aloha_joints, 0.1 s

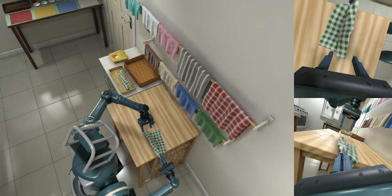R joints 17 13 -6 78 103 -84 -121, 468 -74 12, 4 100 -1, 81 -3 58, 5. L joints 86 46 -84 102 96 -81 -36, 466 151 95, 1 -26 -97, -100 1 -1, 60. Torso joints 298. Base. Camera 76 -468 1510, 30 50 -81, 88 -48 3
[1.494, 0.811, -1.462, 1.782, 1.672, -1.412, -0.620, 0.54, 0.302, 0.221, -0.107, 1.366, 1.800, -1.473, -2.111, 0.05, 0.298, 0.000, 0.000, 0.000]

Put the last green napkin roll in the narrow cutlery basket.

[1.493, 0.811, -1.462, 1.782, 1.671, -1.410, -0.621, 0.54, 0.311, 0.237, -0.133, 1.356, 1.828, -1.455, -1.962, 0.04, 0.299, 0.000, 0.000, 0.000]
